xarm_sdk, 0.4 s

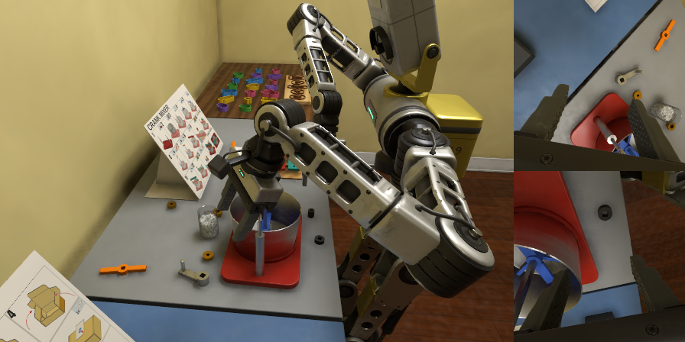R 231 67 184, 2 33 -95, -100 4 -1, 64. L 406 389 301, 38 -1 -92, 51 -83 22, 64. Base. Camera 306 887 705, 9 -85 -52, -99 -11 0
right.set_servo_cartesian([230.6, 67.1, 184.2, -179.2, 19.0, -91.8])
right.set_gripper_position(495)
left.set_servo_cartesian([406.2, 389.1, 301.1, 166.8, -18.3, 35.9])
left.set_gripper_position(492)
base.move(0.0, 0.0, 0.0)

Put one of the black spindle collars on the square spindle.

right.set_servo_cartesian([215.3, 65.1, 91.6, -179.6, 24.9, -92.4])
left.set_servo_cartesian([406.5, 389.4, 300.9, 166.8, -18.3, 35.9])
base.move(-0.1, 0.0, 0.0)
